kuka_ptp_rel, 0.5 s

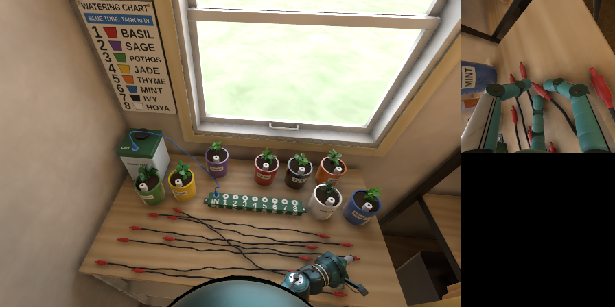R joints 41 -7 82 -115 -20 -61, 365 -336 19, 36 -60 -72, -37 62 -70, 24, tips 0 -22 152, 17 10 151, -17 10 151. Torso joints 705. Base. Head 6 48. Camera 106 11 838, 66 7 -75, 11 -99 0

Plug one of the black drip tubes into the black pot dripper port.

PTP_REL {A1 -0.02, A2 -0.22, A3 0.36, A4 0.23, A5 0.02, A6 -0.26}
GRIP(6.0)
SET_thumb({thumb_x 0.0, thumb_y 12.2, thumb_z -4.0})
SET_index({index_x -14.0, index_y -8.1, index_z -5.4})
SET_middle({middle_x 14.3, middle_y -7.8, middle_z -5.7})
